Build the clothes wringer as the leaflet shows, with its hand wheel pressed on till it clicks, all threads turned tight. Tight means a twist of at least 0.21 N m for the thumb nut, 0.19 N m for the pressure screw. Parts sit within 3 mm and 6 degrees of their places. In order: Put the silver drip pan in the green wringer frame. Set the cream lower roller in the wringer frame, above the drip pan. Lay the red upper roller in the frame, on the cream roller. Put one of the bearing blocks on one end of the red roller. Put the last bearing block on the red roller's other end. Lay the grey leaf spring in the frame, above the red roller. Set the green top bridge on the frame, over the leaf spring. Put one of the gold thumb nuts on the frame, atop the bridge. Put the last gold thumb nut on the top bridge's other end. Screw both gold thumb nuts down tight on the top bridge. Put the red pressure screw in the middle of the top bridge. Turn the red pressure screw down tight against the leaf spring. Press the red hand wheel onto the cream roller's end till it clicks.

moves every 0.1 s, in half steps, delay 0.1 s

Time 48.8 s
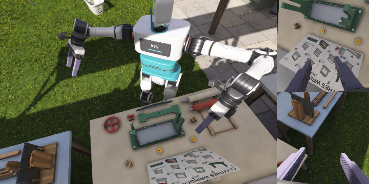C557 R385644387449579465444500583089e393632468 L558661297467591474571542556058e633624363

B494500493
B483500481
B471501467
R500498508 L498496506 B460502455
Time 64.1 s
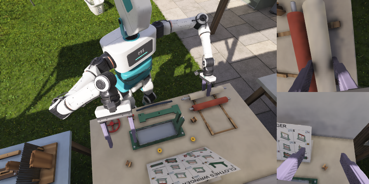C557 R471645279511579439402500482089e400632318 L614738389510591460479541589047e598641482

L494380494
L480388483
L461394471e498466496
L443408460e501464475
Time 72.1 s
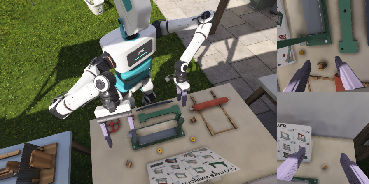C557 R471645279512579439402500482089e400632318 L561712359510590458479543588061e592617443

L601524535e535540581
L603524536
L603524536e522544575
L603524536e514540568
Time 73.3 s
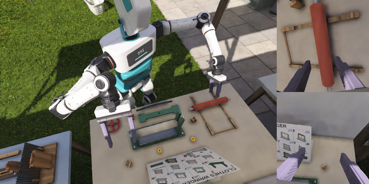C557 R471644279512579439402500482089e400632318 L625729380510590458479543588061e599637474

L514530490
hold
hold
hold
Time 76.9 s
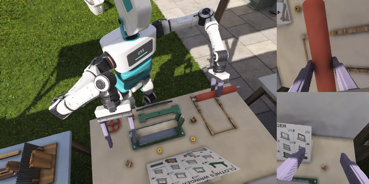C557 R471644279511579439402500482089e400632318 L609702365510591459479542588047e597622465

L412438459e486462463
L409446457e483462456
L407452456e480462450
L405460455e477466446
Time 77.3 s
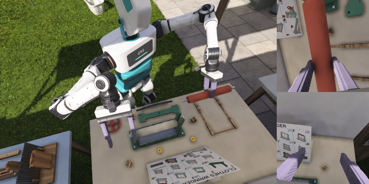C557 R471645279511579439402500482089e400632318 L590689356510591459479542588047e593614455

L404466454e472468440
L401468455e466468437
L401468455e462470436
L401468455e458472436
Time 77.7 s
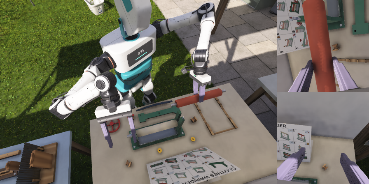C557 R471645279511579439402500482089e400632318 L569683346510591459479542588047e586607441

L403472456e451474434
L404470454e448476437
L401470455e442480438
L401470455e437484439
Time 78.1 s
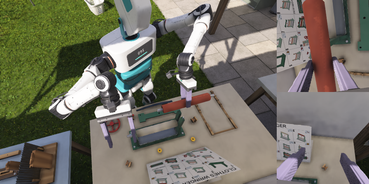C557 R471645279511579439402500482089e400632318 L550678337510591459479542588047e578603430

L401474455e434488440
L401482455e429494439
L401492455e426502442
L407514456e429512444
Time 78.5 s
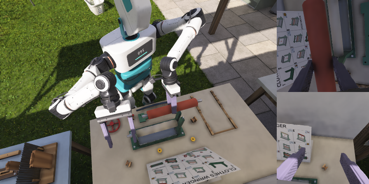C557 R471645279511579439402500482089e400632318 L526673325510591459479542588047e558601413

L418534461e436522448
L449550475e458524465
L479552492
L498532499
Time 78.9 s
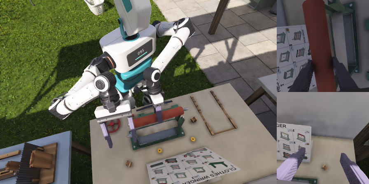C557 R470645279511579440402500482089e400632318 L511682318510591459479542588047e548606404

hold
hold
L499496502
L499498502
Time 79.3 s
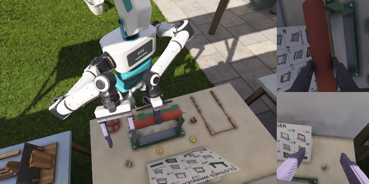C557 R471645279511579439402500482089e400632318 L511685318510591459479542588047e549607404

L500512500
L502526501
L499524502
L500514500498500499500
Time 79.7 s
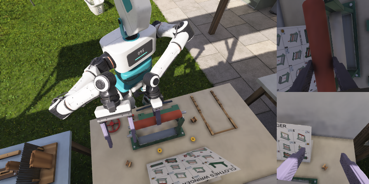C557 R471645279511579440402500482089e400632318 L511690318510591459479542588047e549608403

L499510502
L499510502
L499504502
hold
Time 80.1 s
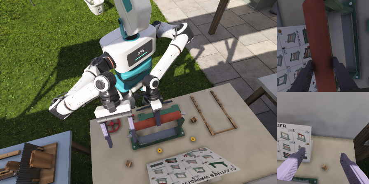C557 R471645279511579439402500482089e400632318 L511693318510590459479543588047e548609402

hold
hold
L500526500
L500556500
L499578502
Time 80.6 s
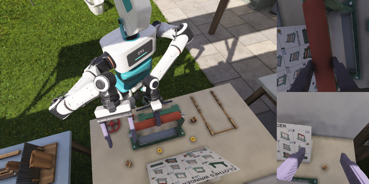C557 R471644279511579439402500482089e400632318 L511695318510590458479543588047e548610402

L500582500
L500570500e508554484
L502548501
L501524503
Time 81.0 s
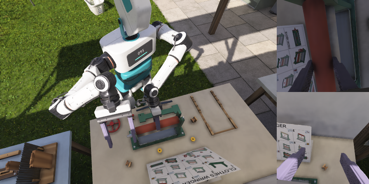C557 R471645279511579440402500482089e400632318 L511712318510590459479543588047e548620398

hold
hold
hold
L500496500
hold
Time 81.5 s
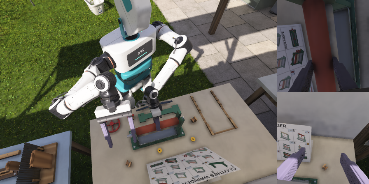C557 R471645279511579439402500482089e400632318 L511716318510590458479543588047e549623397

hold
hold
L500500500498500499514
hold
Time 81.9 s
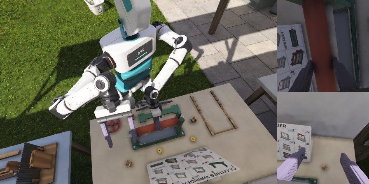C557 R471645279511579439402500482089e400632318 L511716318510590458479543588047e549623397

L500500500500500500500
L500500500
hold
hold
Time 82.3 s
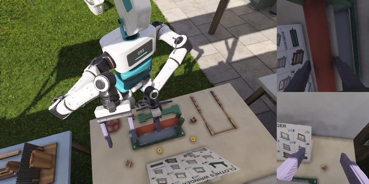C557 R471645279511579439402500482089e400632318 L511715318510590458479543588061e549623397

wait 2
L495480511
L493456522
L501440529500490504500
L514438535499480509497
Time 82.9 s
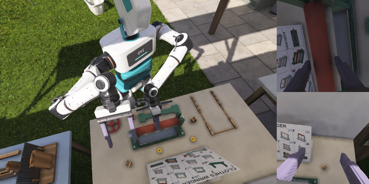C557 R471645279511579439402500482089e400632318 L510709321510590458478543588061e551617400

L537446535497474512500
L561460534496468514500
L574468529496466514500
L576470529494466513500
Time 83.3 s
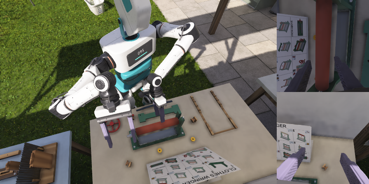C557 R471645279512579439402500482089e400632318 L520698328511590457456543579058e562610409

L575472531494466513500
L575472531496466514497e546478555
L575472531496466514500
L575472531494466513500
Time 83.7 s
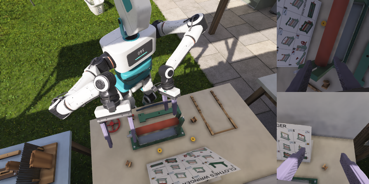C557 R471644279512579439402500482089e400632318 L536692335512589457433540563055e572605421

L578478530494468513500
L580484531496468514500
L580500531495466516500
L577518527493466515497
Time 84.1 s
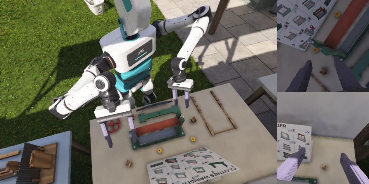C557 R471645279512579439402500482089e400632318 L553688342513589456416534542055e582606434

L571538523494468513500e529520537
L562552518494468513500e525524525
L553564514493466515500e522534514
L543572510493466515500
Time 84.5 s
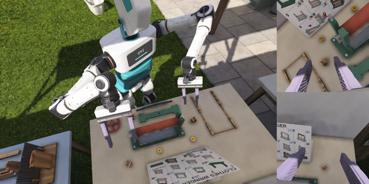C557 R471644279512579439402500482089e400632318 L568697346515588455405525518052e588612441

L536578506493468515500
L529580502492468514500
L522582499492466514500
L518582497493466515500e508554484
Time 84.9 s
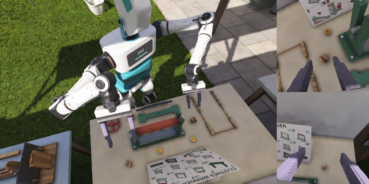C557 R471645279511579439402500482089e400632318 L575712348516588454401516496052e591620440

L515584495493468515500e504556482
L511582493492470514500e504560486
L506568490493476512500e501556487
L505548489496484507500e499540490
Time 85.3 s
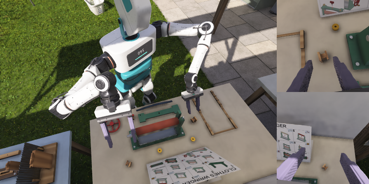C557 R471645279511579439402500482089e400632318 L578732346518587454405503469052e593636436

L504526493e498524492
Le499508497
hold
L500500500499500502500
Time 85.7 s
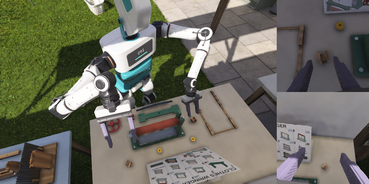C557 R471644279511579439402500482089e400632318 L579737345518587454407501464052e592639435

hold
hold
L501516491500494500500
L503532483500490500500
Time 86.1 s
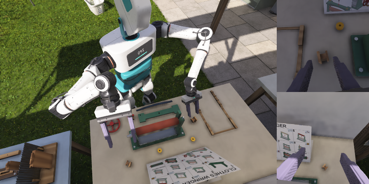C557 R471645279511579439402500482089e400632318 L579737345518587453407500464052e592640434

L506538480500492500500
L510538480e485524472
L509536482500498500500
L506530483
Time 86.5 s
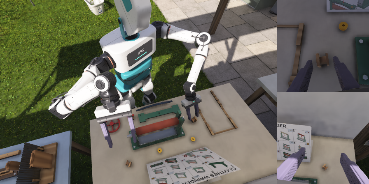C557 R471645279511579439402500482089e400632318 L580745341520587454409500459052e590644430

L505518489
hold
hold
L502498501500500500460
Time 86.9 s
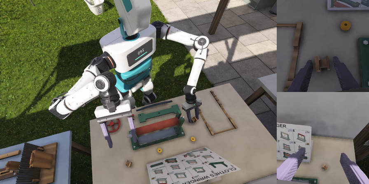C557 R471644279511579439402500482089e400632318 L581749339520587455409500459052e588648427

L502498501500500500460
L500500500500500500460
hold
L500500500500500500467
